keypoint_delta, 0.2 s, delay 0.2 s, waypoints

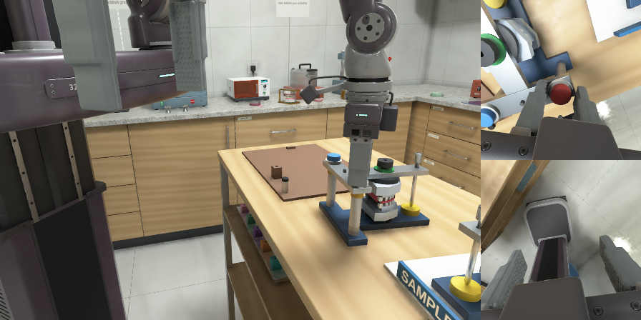R -69 22 255, 0 100 0, -44 0 -90, 94. L 191 200 489, 0 100 0, -43 0 -90, 36. Base. Camera 1187, -1 33 95, 100 3 0

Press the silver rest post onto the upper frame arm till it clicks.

R500500500499500499499500499 L498492504500500499500500499 B500500500
